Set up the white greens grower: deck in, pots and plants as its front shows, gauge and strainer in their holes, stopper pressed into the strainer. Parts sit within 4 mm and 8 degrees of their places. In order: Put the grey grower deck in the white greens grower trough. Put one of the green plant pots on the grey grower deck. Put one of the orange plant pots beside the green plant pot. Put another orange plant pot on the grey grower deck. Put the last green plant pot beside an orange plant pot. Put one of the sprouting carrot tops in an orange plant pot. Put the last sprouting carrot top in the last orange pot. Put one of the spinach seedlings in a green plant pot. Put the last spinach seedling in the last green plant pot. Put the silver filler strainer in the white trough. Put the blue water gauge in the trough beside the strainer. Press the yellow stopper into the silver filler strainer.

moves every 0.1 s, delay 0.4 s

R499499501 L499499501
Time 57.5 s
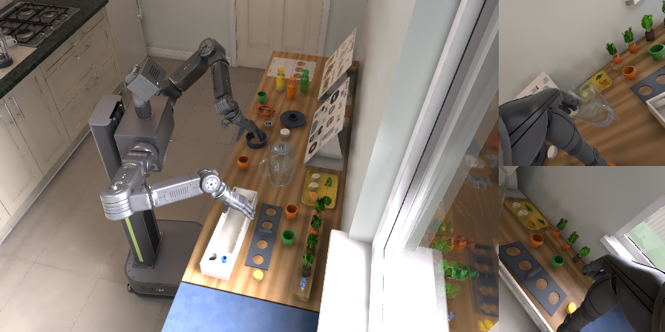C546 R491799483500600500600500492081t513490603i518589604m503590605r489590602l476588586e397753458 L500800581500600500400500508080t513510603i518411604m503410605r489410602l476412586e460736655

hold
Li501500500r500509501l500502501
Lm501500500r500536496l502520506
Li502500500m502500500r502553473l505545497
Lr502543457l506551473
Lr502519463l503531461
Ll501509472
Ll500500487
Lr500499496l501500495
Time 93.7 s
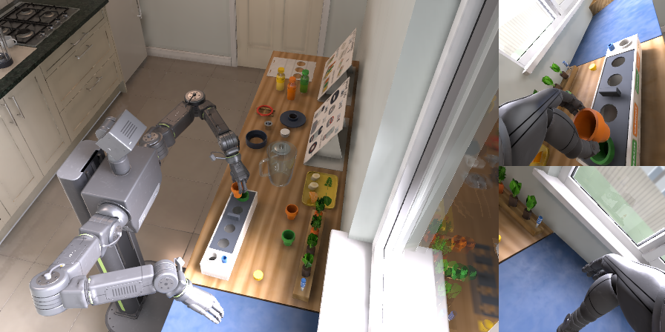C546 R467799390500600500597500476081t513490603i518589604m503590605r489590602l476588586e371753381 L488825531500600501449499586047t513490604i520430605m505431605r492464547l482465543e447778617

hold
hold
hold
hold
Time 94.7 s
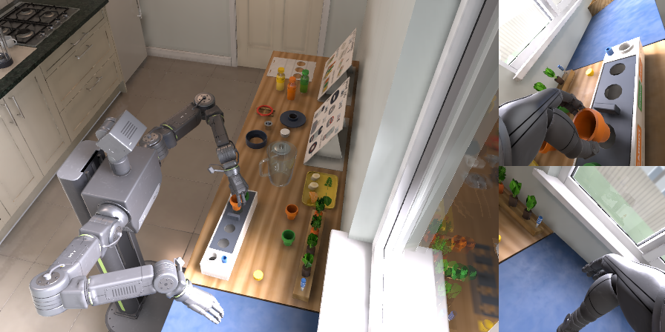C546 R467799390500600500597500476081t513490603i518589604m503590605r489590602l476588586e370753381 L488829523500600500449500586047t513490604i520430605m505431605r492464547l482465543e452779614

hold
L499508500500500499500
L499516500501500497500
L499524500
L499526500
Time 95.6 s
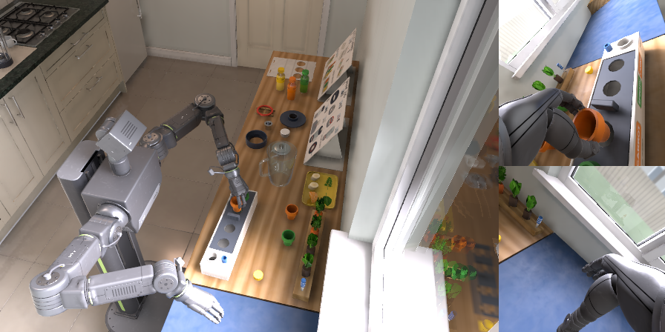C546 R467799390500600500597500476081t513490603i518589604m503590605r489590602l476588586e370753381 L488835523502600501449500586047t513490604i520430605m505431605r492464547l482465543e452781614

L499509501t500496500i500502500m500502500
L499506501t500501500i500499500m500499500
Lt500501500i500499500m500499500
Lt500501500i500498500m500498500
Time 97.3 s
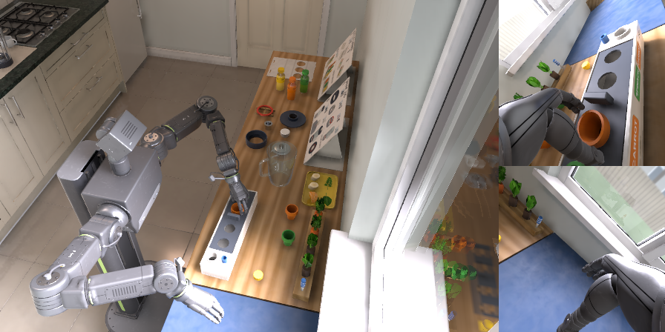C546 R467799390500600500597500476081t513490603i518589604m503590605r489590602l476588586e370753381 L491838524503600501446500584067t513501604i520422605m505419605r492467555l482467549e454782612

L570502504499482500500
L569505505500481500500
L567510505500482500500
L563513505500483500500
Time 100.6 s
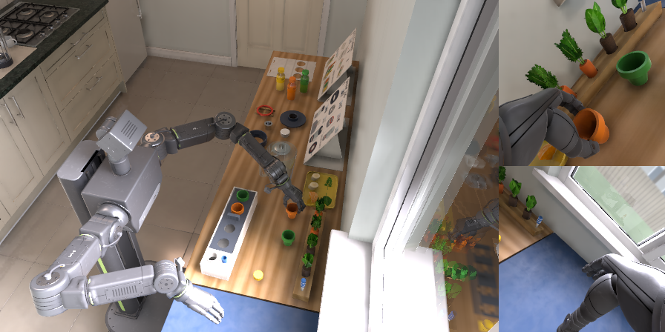C546 R467799390500600500597500476081t513490603i518589604m503590605r489590602l476588586e370753380 L546845527501600500412501548047t513490605i520430606m505430605r492466550l482466545e473783590

L442477465500506501500
L440483464500506501500r499499499l500499499
L439488463500507501500e502489494
L438494462500507501500
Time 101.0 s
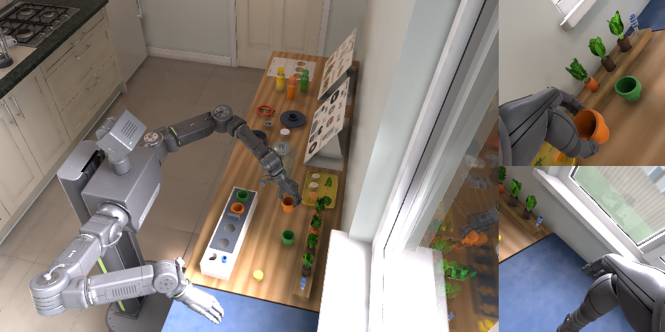C546 R467799390500600500597500476081t513490603i518589604m503590605r489590602l476588586e370753380 L537830521501600500414501551047t513489604i520430606m505430605r492466548l482466544e471776593

L437498462500507501500
L437502462500506501500
L437504462500506500500
L437506462500507500500e514499470
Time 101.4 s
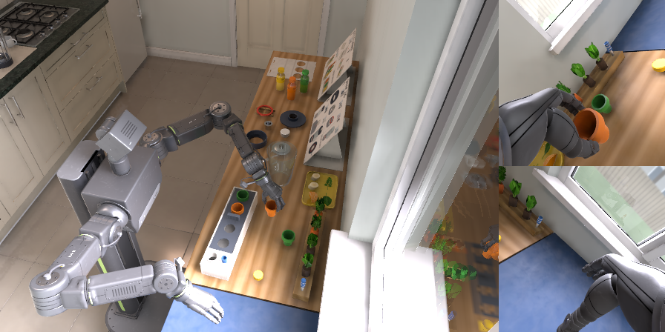C546 R467799390500600500597500476081t513490603i518589604m503590605r489590602l476588586e370753381 L518825509501600500418501557047t513489604i520430606m505430605r491465547l482465543e471773592

L439508463500507501500e514497464
L441510465499507501500
L448510470499505501500
L458508476499504501500
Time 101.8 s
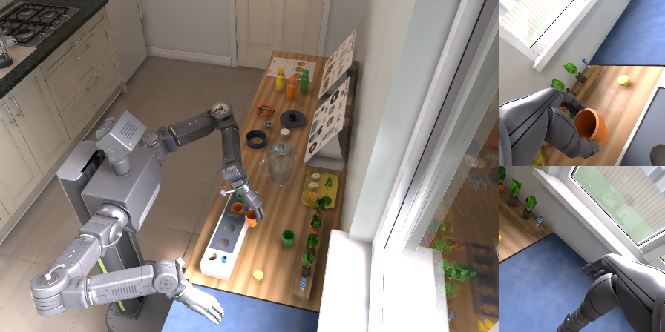C546 R467799390500600500597500476081t513490603i518589604m503590605r489590602l476588586e370753381 L498825496502600501422501562047t513489604i520430606m505430605r491465547l482465543e475772585

L472505484500503500500
L484503492500502500500
hold
L498500501
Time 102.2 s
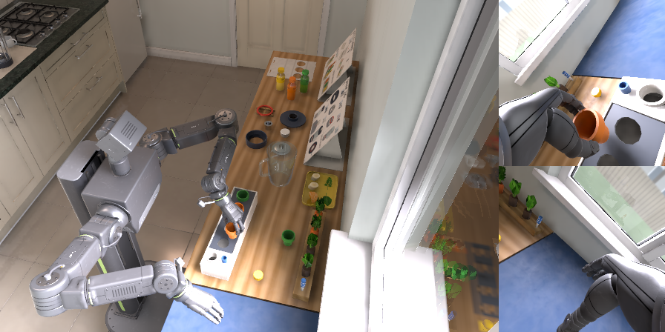C546 R467799390500600500597500476081t513490603i518589604m503590605r489590602l476588586e370753381 L480829484501600500426501568047t513489604i520430606m505430605r491465547l482465543e479773573

hold
hold
L500507503498500501500
L500514504497500501500
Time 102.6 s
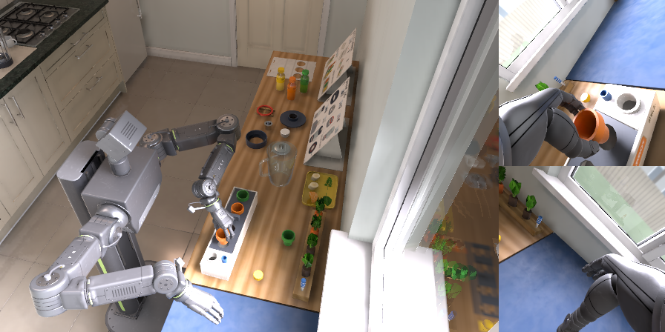C546 R467799390500600500597500476081t513490603i518589604m503590605r489590602l476588586e370753381 L475830481501600500428500569047t513489604i520430606m505430605r491465547l482465543e480773569

L500522504497500501500
L499525503
L499524502
L499521502e501512499
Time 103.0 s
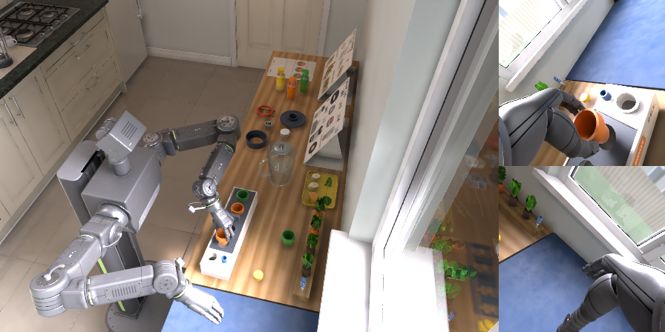C546 R467799390500600500597500476081t513490603i518589604m503590605r489590602l476588586e370753381 L475832481500600499428501569047t513489604i520430606m505430605r491465547l482465543e480775570

L499516501e501508499
L499513501t501490499i500506499m500505499r500499500
L499509501t500497500i500502500m500502500
L499506501t500501500i500499500m500499500r500501500
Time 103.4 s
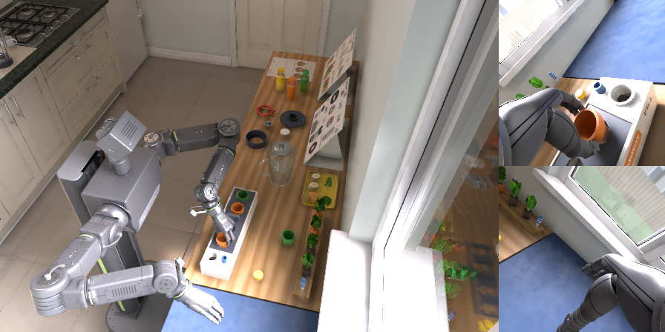C546 R467799390500600500597500476081t513490603i518589604m503590605r489590602l476588586e370753381 L475839482500600498428502569047t513489604i520430606m505430605r491465547l482465543e480780571

Lt500501500i500498500m500498500r500501500
Lt500501500i500498500m500498500
Lt500502500i500498500m500498500
Lt500507500i500495500m500495500r500500501l500500501
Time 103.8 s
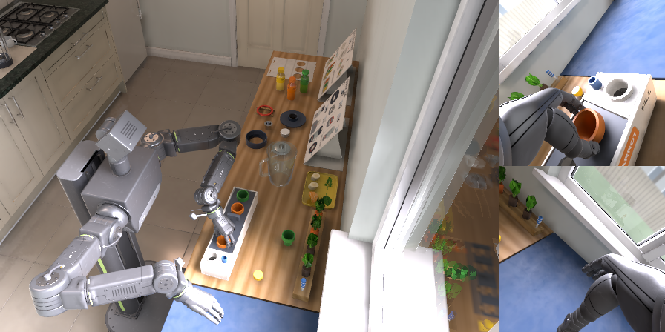C546 R467799390500600500597500476081t513490603i518589604m503590605r489590602l476588586e370753381 L475843482500600497428502569049t513491605i520429605m505429605r491464547l482465543e480782570

Lt500508500r500502502l500501501
Lt500507500i500498500r500501505l501502504
L500494502t500502500l501502505
L500484502t500499500r500500503
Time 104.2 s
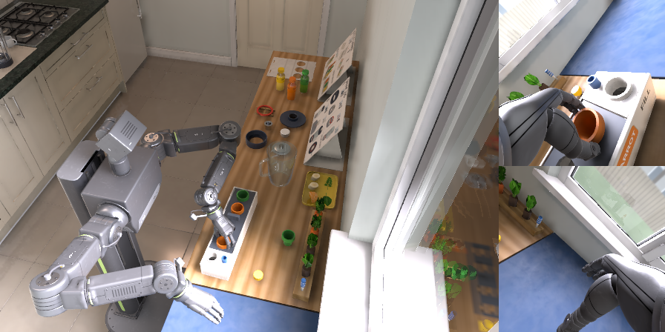C546 R467799390500600500597500476081t513490603i518589604m503590605r489590602l476588586e370753381 L475843482500600498428502569055t512494605i520426605m505426605r491465547l482465543e480783570

L509477503500501500500t500499500i500499500m500499500r500500502l500500503
L524474506500503500500r500500502
L542479508500505500500e493482520
L555487511500506500500r500500502l500500501e493487521
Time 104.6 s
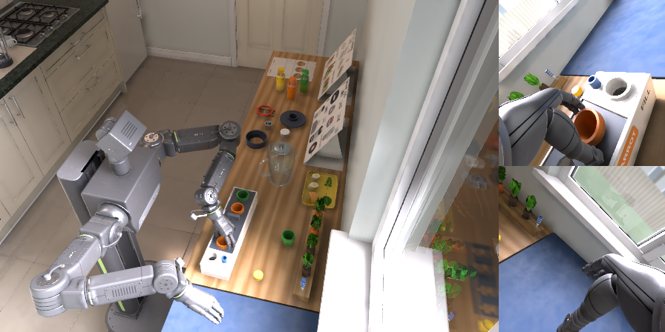C546 R467799390500600500597500476081t513490603i518589604m503590605r489590602l476588586e370753381 L475842482500600497428502569064t512500605i520423605m505423605r491466552l482467548e480782571

L562493512500507499500e494492517
L566496512500507499500e496496512
L567499513500507499500e498500506
L567500512501507499500e500500500
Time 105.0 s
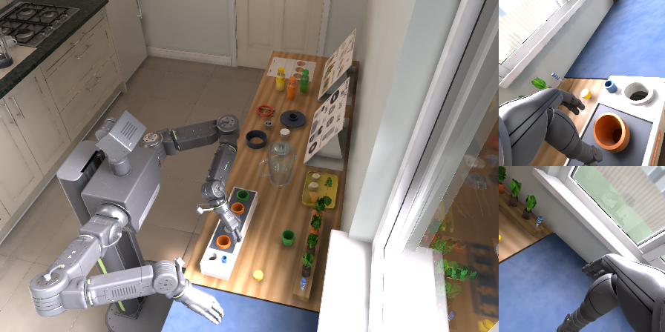C546 R467799390500600500597500476081t513490603i518589604m503590605r489590602l476588586e370753381 L486835484499600498431501572064t512499605i520422605m505422605r492466555l482467549e478776576

L566502513501508499500
L565505512501508499500
L563509512500508499500
L560513511500507499500
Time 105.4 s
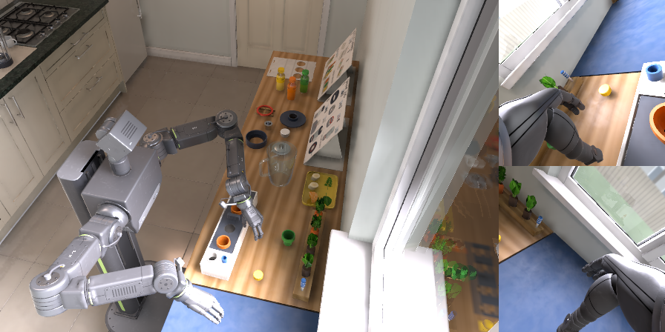C546 R467799390500600500597500476081t513490603i518589604m503590605r489590602l476588586e370753381 L510835488499600499438500578064t512499605i520422605m505422605r492466555l482467550e477775579

L552513510500506499500
L540512508500505499500
L526509505
L513505503
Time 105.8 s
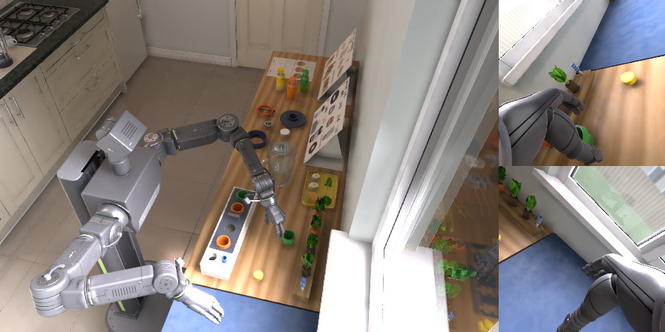C546 R467799390500600500597500476081t513490603i518589604m503590605r489590602l476588586e370753381 L531838492499600500445500584064t512499605i520422605m505422605r492466555l482467550e479779575

hold
hold
hold
L499500501
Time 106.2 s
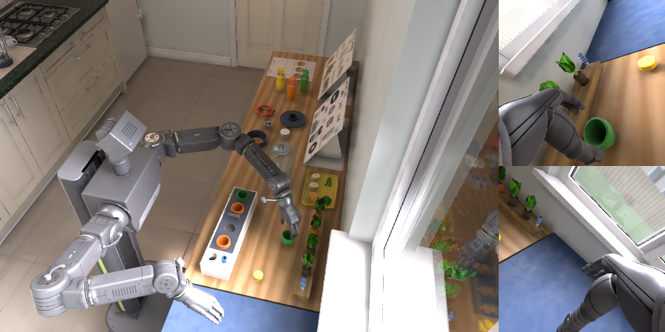C546 R467799390500600500597500476081t513490603i518589604m503590605r489590602l476588586e370753381 L540840493500600500448500585064t512499605i520422605m505422605r492466555l482467550e480785569

L499501501t500498500i500502500m500502500
L499509501t500496500
L499519500t500499500e501507494
L499526500501500499500t500497500i500502500m500502500
L499526500i500502500m500503500
L499519500t500496500i500504500m500505500
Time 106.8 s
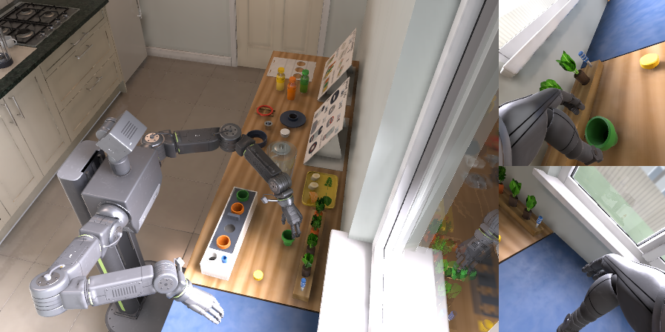C546 R467799390500600500597500476081t513490603i518589604m503590605r489590602l476588586e370753381 L540841493500600500448500585062t512498605i520423605m505423605r492466555l482467550e480785569

L499511501t500496500i500505500m500505500
L499505501t500496500m500505500
L499502501t500496500i500505500m500505500
Lt500498500i500501500m500501500
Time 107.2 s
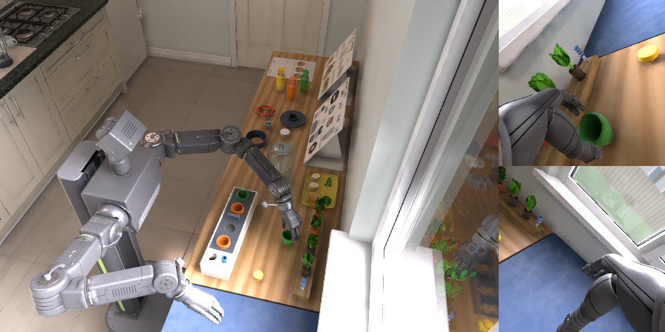C546 R467799390500600500597500476081t513490603i518589604m503590605r489590602l476588586e370753381 L540849493501600501448500586056t513495605i520426605m505426605r492466555l482467550e481788567

Lt500493500i499503500m500503500r500500499l501500499
Lt501487499i499505500m500505499r500500497l501500498
Lt501486499i499506500m500506499
Lt501485499i500507500m500507499l500500498
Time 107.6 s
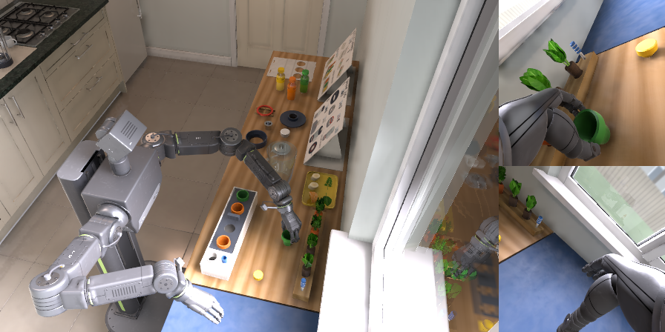C546 R467799390500600500597500476081t513490603i518589604m503590605r489590602l476588586e370753381 L540851493501600501448500585050t512493605i520430605m505430605r492466555l482467550e480789567

Li500508499r500500498l500500498
L499495501m500507499r500500498
L499484501i499507499r500500498l500500498
L497469501
L494454502r500500498l500499498
L483448503
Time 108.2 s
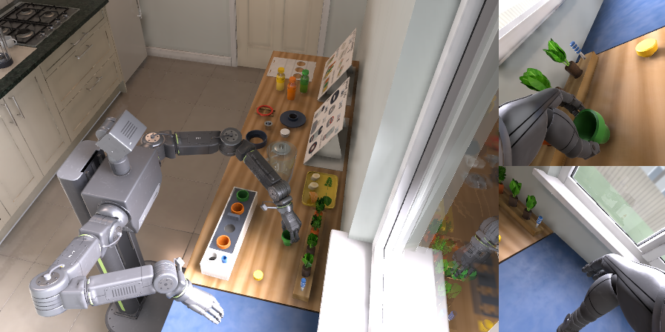C546 R467799390500600500597500476081t513490603i518589604m503590605r489590602l476588586e370753381 L540851493501600501448500585047t512491605i520431605m505431605r492467552l482467546e480789567

L468448505e494469524
L453455506r500499498l500499498e490469531
L441465508e487471534
L433476509e485476534
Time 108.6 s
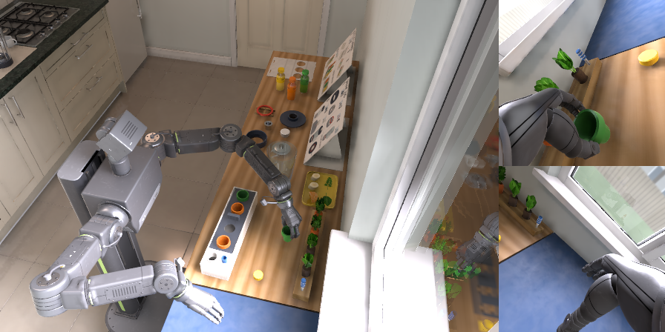C546 R467799390500600500597500476081t513490603i518589604m503590605r489590602l476588586e370753381 L539839493501600501448500585047t512491605i520431605m505431605r492467549l482466544e480783570

L429486510500501501500
L427494510r500499500
L427501510
L429506509
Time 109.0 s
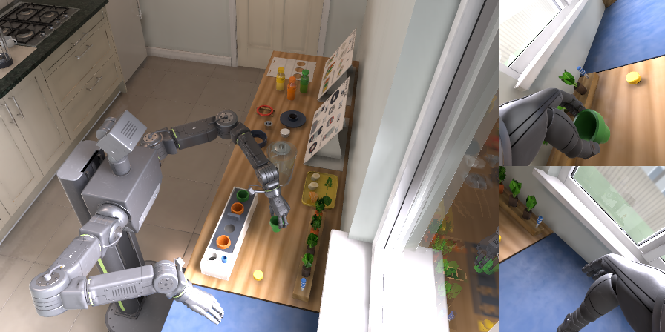C546 R467799390500600500597500476081t513490603i518589604m503590605r489590602l476588586e370753381 L522826495502600501448501585047t512491605i520431605m505431605r492466547l482465543e476773581

L431510508e491501517
L439512507t501486498r499499499e494503511
L451511506e496502508
L467508505
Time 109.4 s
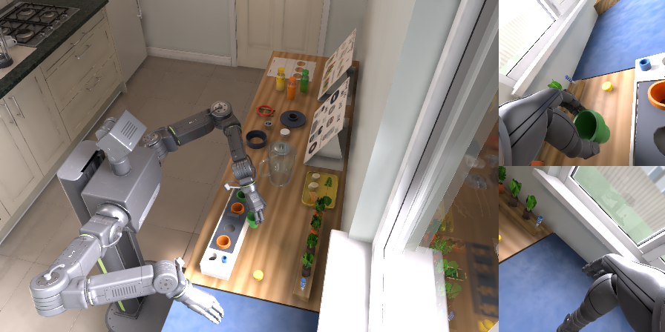C546 R467799390500600500597500476081t513490603i518589604m503590605r489590602l476588586e370753381 L499825498502600501448500586047t512491605i520431605m505431605r492465547l482465543e471771591

L481505503
hold
L497501501500500501500
hold
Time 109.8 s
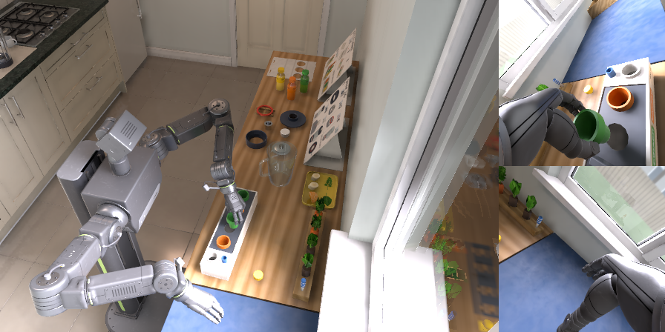C546 R467799390500600500597500476081t513490603i518589604m503590605r489590602l476588586e370753381 L483829499502600500448500586047t513491604i520431605m505431605r491464547l482465542e469772594

hold
L499507500500500499500
L499515499
L499522499500500498500
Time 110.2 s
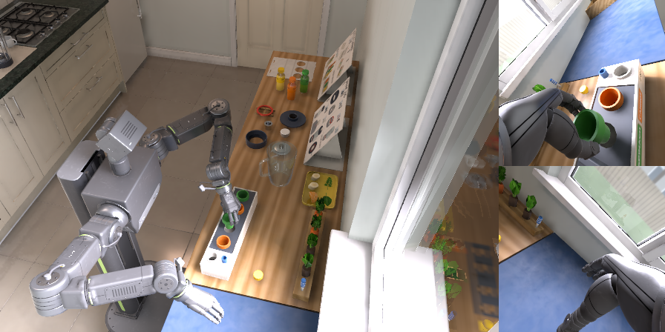C546 R467799390500600500597500476081t513490603i518589604m503590605r489590602l476588586e370753381 L481829500501600501448500586047t513491604i520431605m505431605r491464547l482465542e469772594

L499526500
L499524501
L499521501
L499517501
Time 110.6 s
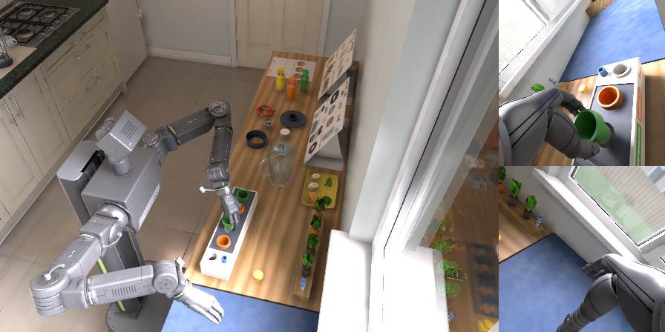C546 R467799390500600500597500476081t513490603i518589604m503590605r489590602l476588586e370753381 L481833499501600501448500586047t513491604i520431605m505431605r491464547l482465542e470774593

L499514501t501490499i500505500m500505499
L499509501t500496500i500502500m500502500
L499506501t500501500i500499500m500499500
Lt500501500i500499500m500499500
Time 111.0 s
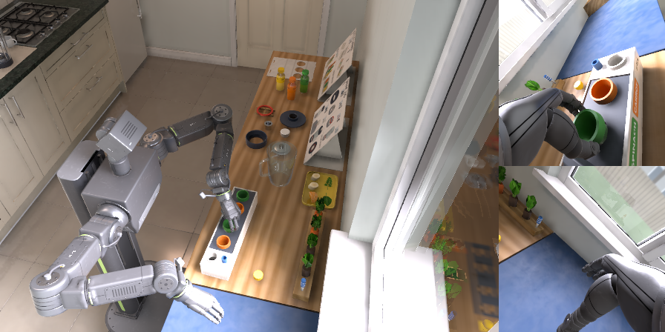C546 R467799390500600500597500476081t513490603i518589604m503590605r489590602l476588586e370753381 L481841499502600501448501586047t513491604i520431605m505431605r491464547l482465542e471779593

Lt500501500i500498500m500498500
Lt500502500i500498500m500498500
Lt500505500i500495500m500494500r500501501l500500501
Lt500505500i500495500r501502503l501502502
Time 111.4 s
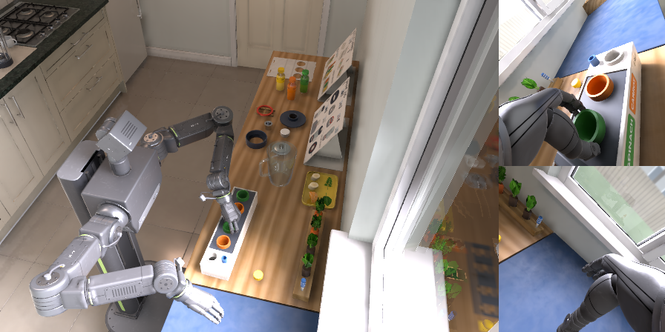C546 R467799390500600500597500476081t513490603i518589604m503590605r489590602l476588586e370753381 L481843499502600501448501586050t512493604i520430605m505430605r491464547l482465542e471781592

Lr500501505l500501503
L499498501t500501500l501501505
L499489501r500500502l500501504
L499477501t500497500i500502500m500502500r500500504l501501504e498485502
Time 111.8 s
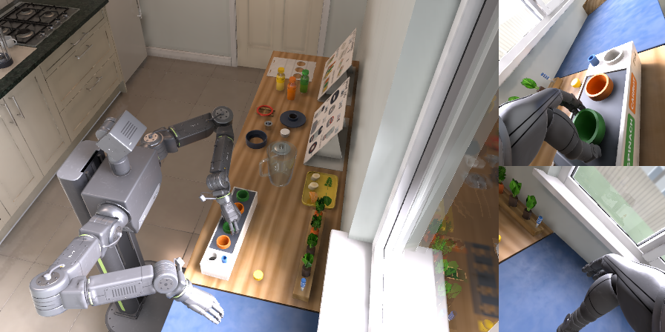C546 R467799390500600500597500476081t513490603i518589604m503590605r489590602l476588586e370753381 L481843499502600501448501586059t512497604i520425605m505425605r491465548l482465543e471781592

L500459501t500495500i500505500m500505500e496474503
L503447502499498500500t500495500m500505500r500500503e493469506
L515452507496493501500t500495500i500505500m500505500e489478514
L529468513492486502500i500502500m500501500e487493517
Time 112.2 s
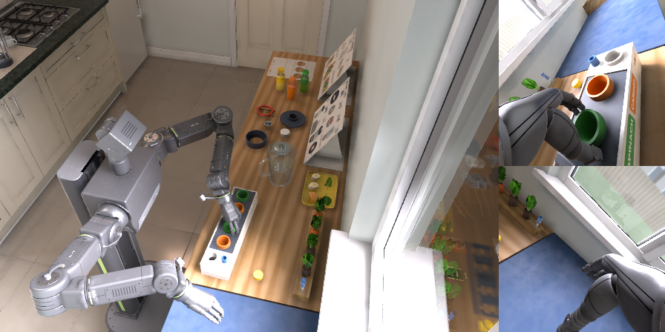C546 R467799390500600500597500476081t513490603i518589604m503590605r489590602l476588586e370753381 L481841499502600501448501586061t512498604i520424605m505424605r492466553l482467548e471779593

L540484517489481503500t500492500i499504500m500504500r500500499l500500499e486503522
L545494519487479504500t500499500i500501500m500501500r500501500l500500501
L545498519487478503500r500500501l500500501
L543499519487478503500r500500501
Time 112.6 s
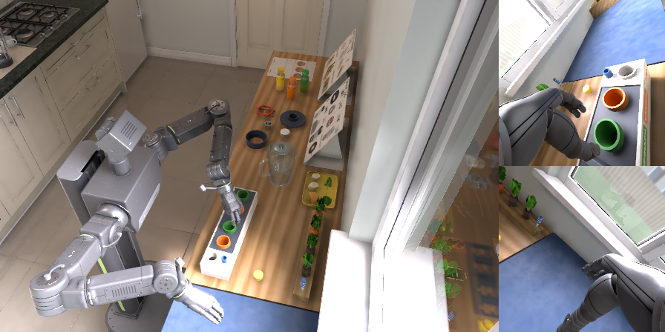C546 R467799390500600500597500476081t513490603i518589604m503590605r489590602l476588586e370753381 L485826501502600497443503582049t512492604i520430605m505430605r492466555l482467550e468772596

L542499518487478503500
L541500518487478503500l500500499
L541501518487478503500
L541500518487478502500
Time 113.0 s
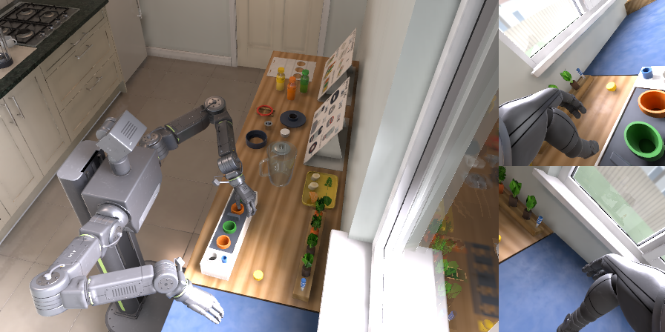C546 R467799390500600500597500476081t513490603i518589604m503590605r489590602l476588586e370753381 L499824506500599483425511565046t512490604i520431605m505431605r492466556l482467551e464775602

L540500518487478503500
L540500517488478503500
L540500517488478503500e502504498
L539500517488478503500
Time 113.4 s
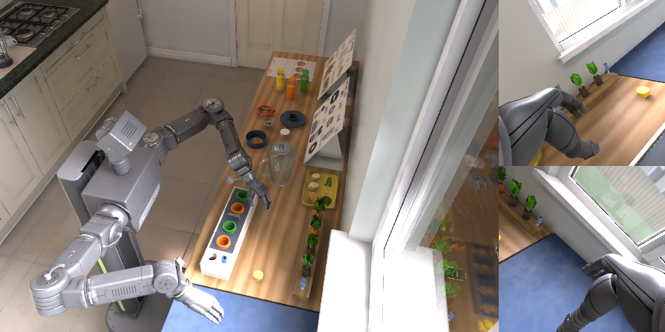C546 R467799390500600500597500476081t513490603i518589604m503590605r489590602l476588586e370753381 L513825511502595469411516543047t512491604i520431605m505431605r492466556l482467550e462779605

L539500516487478502500
L539500516487478502500
L539501517487478503500
L540500517487478503500
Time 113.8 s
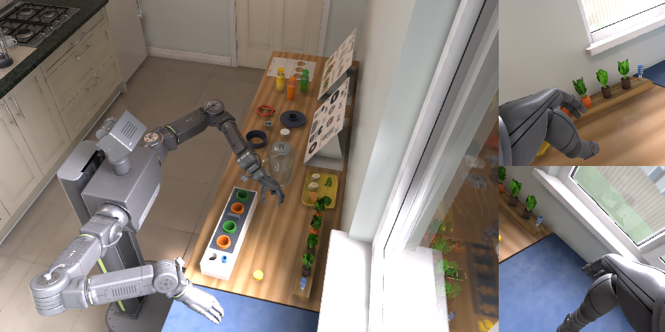C546 R467799390500600500597500476081t513490603i518589604m503590605r489590602l476588586e370753381 L527825516507590457403516517047t512491604i520431605m505431605r492466556l482467550e462781605

L541500517487478503500
L541500517488478503500
L542501517488477503500
L543503516488478503500
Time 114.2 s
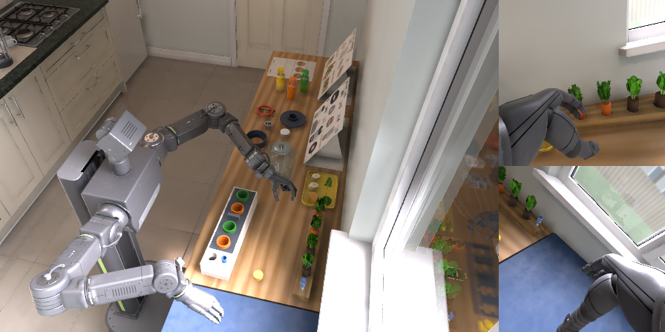C546 R467799390500600500597500476081t513490603i518589604m503590605r489590602l476588586e370753381 L540825521516583447401513491047t512491604i520431605m505431605r492466556l482467550e464784603

L543511512488479502500e516509476
L541522508489481502500
L531528502492486501500
L520529497
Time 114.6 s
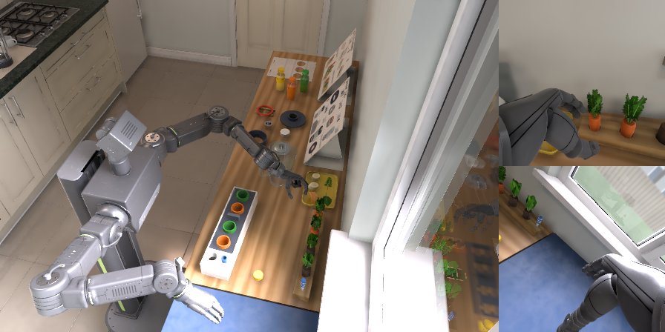C546 R467799390500600500597500476081t513490603i518589604m503590605r489590602l476588586e370753381 L554825527527576441406506465047t512491604i520431605m505431605r492466556l482467550e467786598

L509521496
L503512497
hold
hold
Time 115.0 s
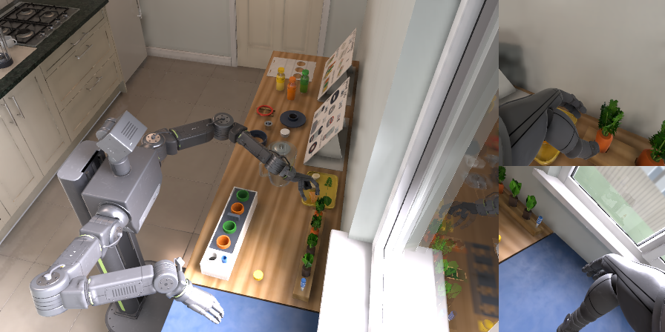C546 R467799390500600500597500476081t513490603i518589604m503590605r489590602l476588586e370753381 L566832528536571439414500449047t512491604i520431605m505431605r492466556l482467550e472791591

hold
L502506494t500498500i500502500m500502500
L505512489t500496500r500500499
L508518483t501491499i499504499m500504499r500500498l500500499
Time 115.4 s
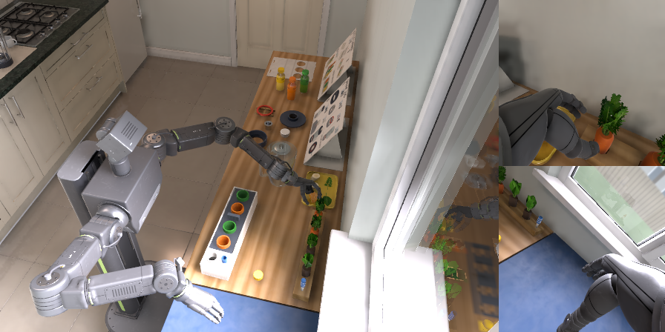C546 R467799390500600500597500476081t513490603i518589604m503590605r489590602l476588586e370753381 L567836527537571439414500449047t512491604i520431605m505431605r492466556l482467550e473793589

L510521481500499500500t500498500i500501500m500501500r500500499l501500500
L509521481t500502500r500500501l500500501
L508519483t500499500i500502500m500502500r500500501l500500501
L505513489t500496500i500505500m500505500
L503507494i500505500
